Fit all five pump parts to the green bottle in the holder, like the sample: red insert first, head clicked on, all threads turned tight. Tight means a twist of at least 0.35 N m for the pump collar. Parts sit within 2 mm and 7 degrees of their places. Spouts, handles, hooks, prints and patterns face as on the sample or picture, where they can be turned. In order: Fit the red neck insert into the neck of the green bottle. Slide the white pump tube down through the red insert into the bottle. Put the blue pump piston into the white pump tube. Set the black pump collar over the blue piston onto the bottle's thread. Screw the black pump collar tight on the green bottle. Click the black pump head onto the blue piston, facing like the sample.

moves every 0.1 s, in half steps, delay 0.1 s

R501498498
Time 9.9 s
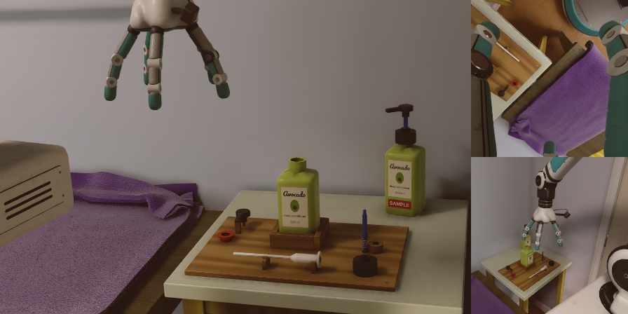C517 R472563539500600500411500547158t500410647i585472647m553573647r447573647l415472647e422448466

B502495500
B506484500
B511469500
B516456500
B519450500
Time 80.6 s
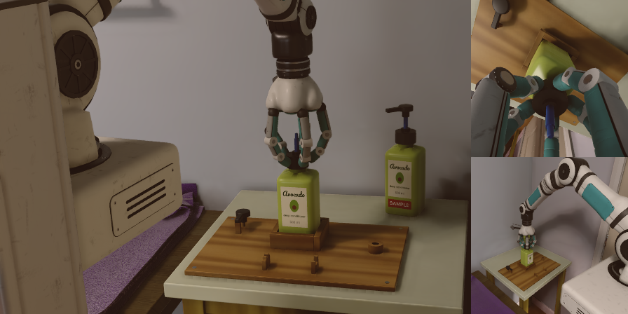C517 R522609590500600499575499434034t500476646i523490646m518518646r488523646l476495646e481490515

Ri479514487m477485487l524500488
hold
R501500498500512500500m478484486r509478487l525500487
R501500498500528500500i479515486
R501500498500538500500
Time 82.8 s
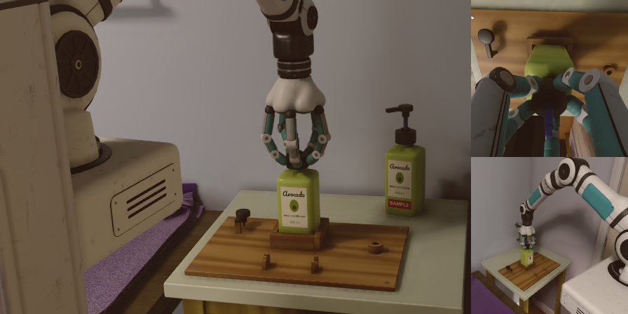C517 R522609590500600500535500406034t500475646i522490646m517517646r489523646l475496646e481490515

Rr498500500l499499500
Rt500499500m499501500l500498500
Ri501501500m499501500r498500500l500498500
Rt500497500i503500500m500503500r497502500l497497500
Rt500494500i507500500m502508500r494503500l495495500
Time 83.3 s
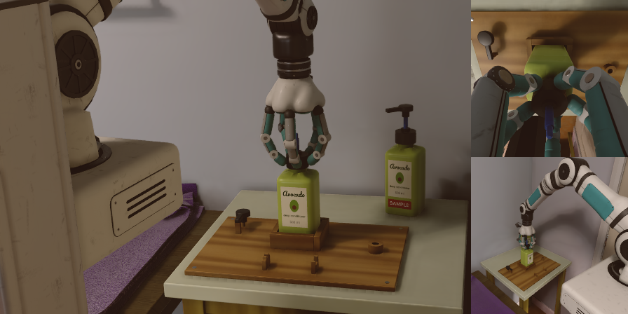C517 R522610590500600500532500405038t500473646i524489646m519519647r488525646l473497646e481490515

R501498498t500494500i507500500m501509499r494502500l495494500
Rt500497500i505500500m500506500r495501501l498496500
Rm499502500
Ri500501500
hold
Rr500499500
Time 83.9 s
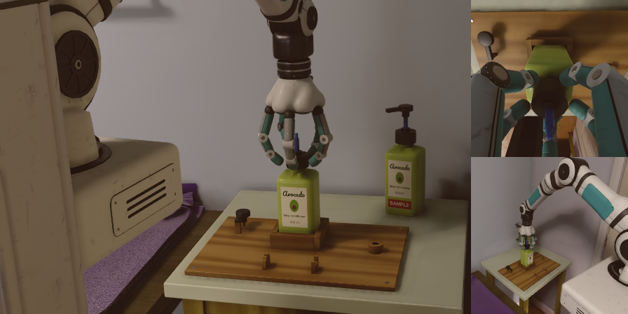C517 R522610590500600500532500405050t500467646i531490646m519526646r481527647l469491646e481491515

Rl500499500
R499496497t500501500i499500500m499499500r501498500l502500500
R499486497t500504500i496501500m497497500r503496500l504501500
R499470497m497496500r503496500l504501500
R502446496t500504500i496501500r502496500l504501500
R497430501500498500500i498501499m499497499r502497498l503501499
R480428512500490500500t500507497i490503496m494491496r507490495l511503496
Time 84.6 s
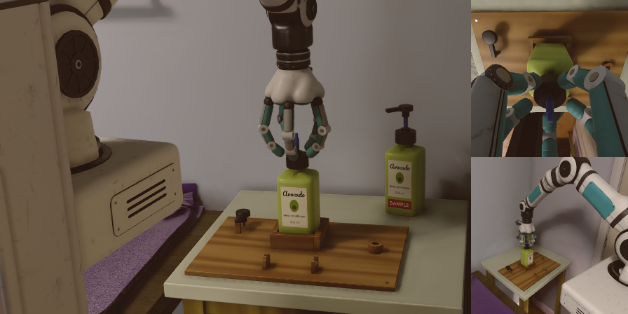C517 R522604590500600500532500405041t500471646i527491646m517523646r484523647l472491646e480487513

R461444527500482500500t500499500i501500500m500499500r500499500l501500500
R441480543500474500500t500505498i493502497m495494497r504494497l507502497
R431518554500468500500t500498501i503499502m502503502r497504502l496499502
R428540555500466500500t500502499i497501499m498498499r502498499l503501499
R433548550500466500500t500507497i490503496m494492496r506492496l510503496
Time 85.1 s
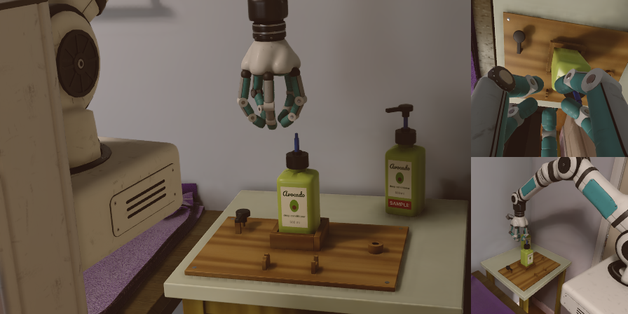C517 R511595599500600500549500413029t500476645i522493644m513518644r487517644l479493644e474486515

R443560540502466501500t500498502i503499502m502503502r498503502l497499502
R455574530502466501500
R472586519502468501500t500494503
R485592510502472501500l496499501
R496588503502476501500
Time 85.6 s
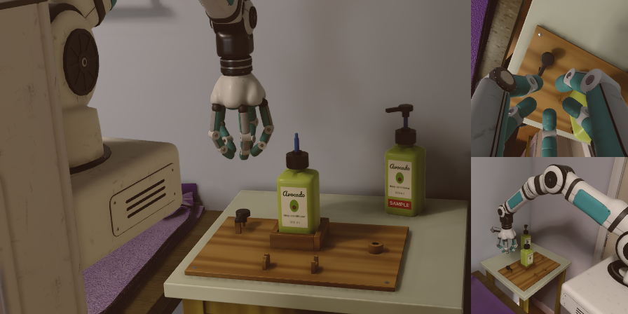C517 R496613609500600499573499432035t500474647i524492646m515520646r486520646l476492646e469499525

R499576497500482500500r499501500
R499552497500488500500
R499530497502492501500
R501510498
hold
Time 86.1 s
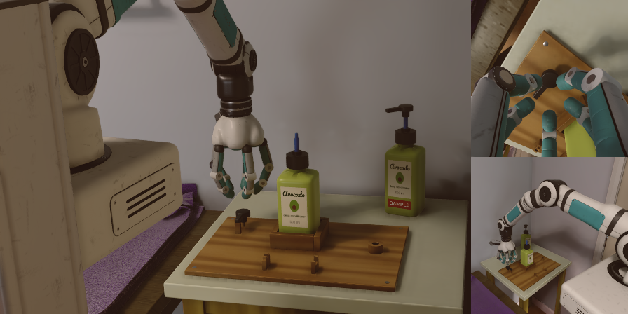C517 R496631610500600499583500444037t500473647i525492647m516521647r484521646l475492646e470511529

R502498496
hold
R501500498
R501508498
R501520498500498500500
R501534498
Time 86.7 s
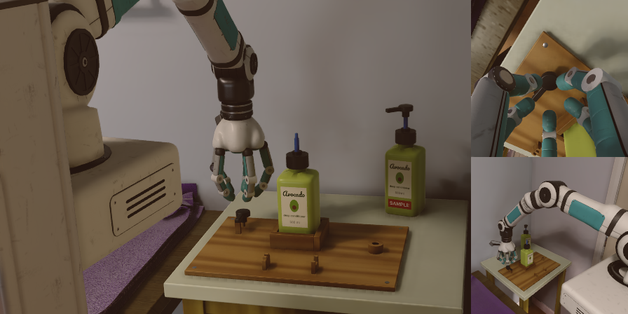C517 R496632610500600500583500444038t500473647i526492647m516521647r484522646l475492646e471512530

R501544498500498500500
R502538496
R502524496
R501508498
hold
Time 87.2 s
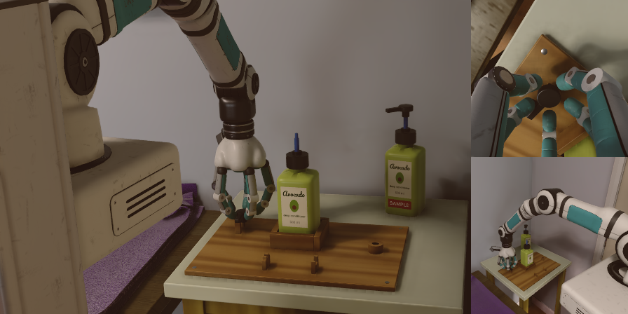C517 R496642610500600499584500446038t500473647i526492647m516521647r484522646l475492646e471519531

hold
Rt500501500i499500500m499499500
Rt500504500i496501500m497496500r502497500l503501500
Rt500505500i495502500r503496500l504501500
Rt500505500i495502500m497495500l504502500
Rt500505500i495502500m497495500r503496500l505502500
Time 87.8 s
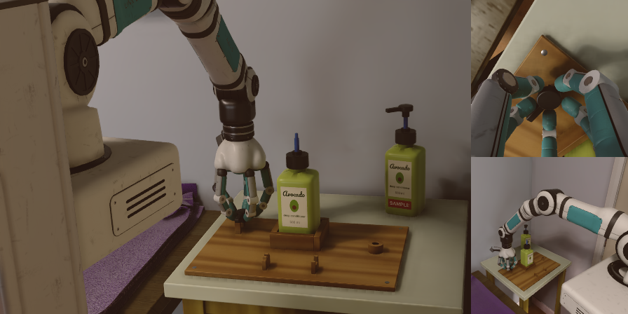C517 R496642610500600500584500446030t500477647i522493647m513518647r486519647l477493647e471520531

Rt500505500i495502500m497495500r503496500l505502500
Rt500501500i495502500m499499499r503496500l505501500
Rt500504498i494502497m495494496r503495497l506502497
Rt500512494i484505491m489485490r509487491l515505491
Rt500519489i476508483m484478483r515480484l524508484
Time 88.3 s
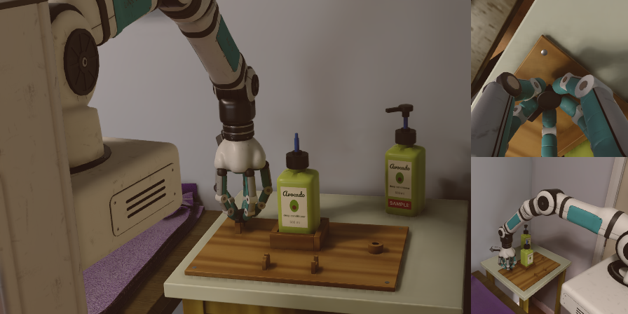C517 R496642610500600500584500446024t500480647i519494647m512516647r488516647l480494647e471520531

Rt500520488i474508482m483477482r516479483l525509483
R500490496t500516491i478507486m486481486r513483487l521507487
R500476496t500513493i483506490m489484489r511486490l517506490
R500456496500504500500
R502436496500512500500
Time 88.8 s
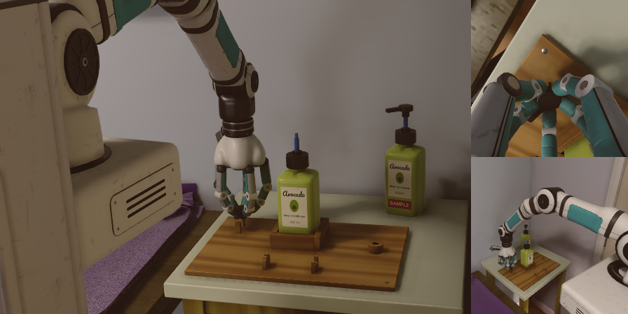C517 R496639610500600500584500445022t500481646i518494646m511515647r488516646l481494646e471518531

R501416498500522500500
R502398496500528500500
R510390489500532500500
R522392480500536500500i481506489m488482488r512484489l519507489
R540402467500536500500
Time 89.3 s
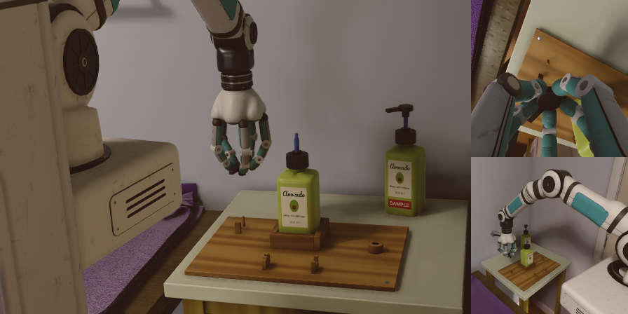C517 R497615609500600500569500427022t500481646i518494646m511515647r488516646l481494646e470502526

R556414455500536500500t500514492i481506488
R567428445499534502500t500513493i482505489m489483489r511485490l517506490
R572436441497534501500
R571442442498532499500
R566446447500528500500t500514492i481506488m488483488r512484489l519507488
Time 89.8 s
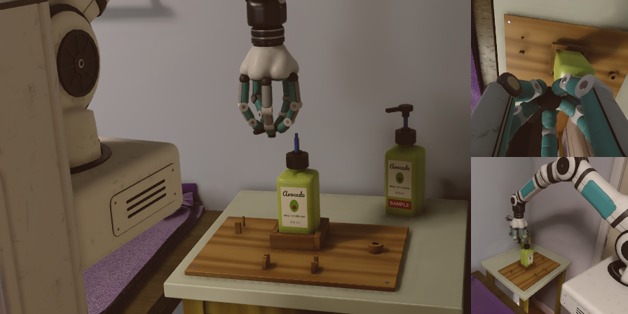C517 R514594597500600500541500409022t500481646i518494646m511515647r488516646l481494646e475486515

R549466458500522500500t500513493i482506489m488484489r511485490l518506490
R526492476500516500500
R510508489498510499500t500514492i481506488m488483488r512484488l519507488
Rt500513493i482506489m489483489r511485489l518507489
hold
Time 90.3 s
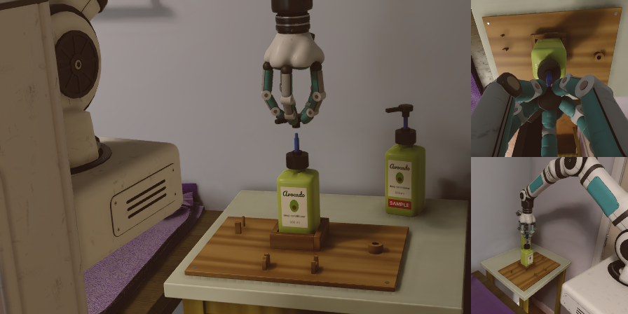C517 R523590590500600500526500403022t500481646i518494646m511515647r488516646l481494646e478481509

Rr511485490
hold
R499502497
R499510497502502501500
R499514497502504501500
R500514496
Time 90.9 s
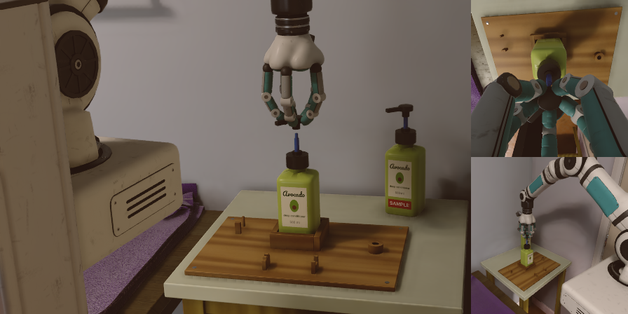C517 R522591590500600500526500403022t500481646i518494646m511515647r488516646l481494646e479482510

R499514497
R501516498
R499522497t500515492i480506487m487482487r512483488l520507488
R500528496499500502500t500516491i477507485m486480485r514481486l522508486
R500532496t500518489i475508483m484478483r515479484l525508484
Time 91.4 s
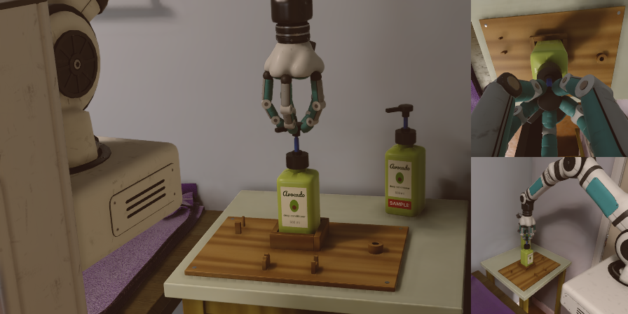C517 R522594590500600501525501403022t500481646i517494646m511515647r489516646l481494646e479483511

R500538496m484478483
R498538495
hold
R498524495
R498514495
